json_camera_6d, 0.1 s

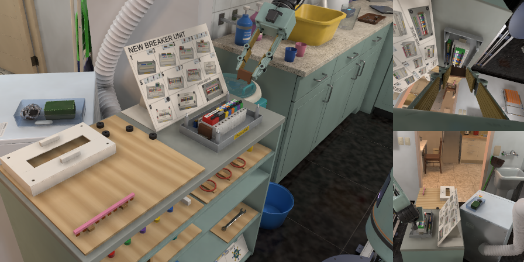R 185 -217 1226, -49 87 -9, 81 41 -42, 50. Base. Camera 1511, 6 -83 -55
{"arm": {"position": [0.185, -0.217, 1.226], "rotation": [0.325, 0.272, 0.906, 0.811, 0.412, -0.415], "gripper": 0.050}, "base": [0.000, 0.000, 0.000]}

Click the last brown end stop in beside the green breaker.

{"arm": {"position": [0.188, -0.203, 1.253], "rotation": [0.411, 0.314, 0.856, 0.762, 0.397, -0.512], "gripper": 0.040}, "base": [0.000, 0.000, 0.000]}
